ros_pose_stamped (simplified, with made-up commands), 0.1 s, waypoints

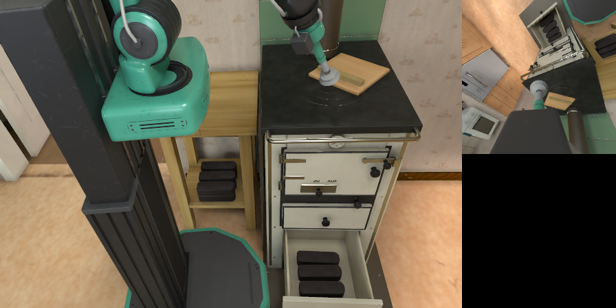R 418 29 1091, 42 23 -88, -79 57 -23, 40. Camera 213 -630 1493, -3 74 -68, 100 -3 -8
pose: {position: {x: 0.4184, y: 0.0287, z: 1.0912}, orientation: {x: -0.465, y: 0.851, z: 0.001, w: 0.246}}
gripper: {position: 0.0400}

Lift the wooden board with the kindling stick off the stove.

pose: {position: {x: 0.4390, y: 0.0571, z: 1.0809}, orientation: {x: -0.618, y: 0.754, z: -0.060, w: 0.214}}
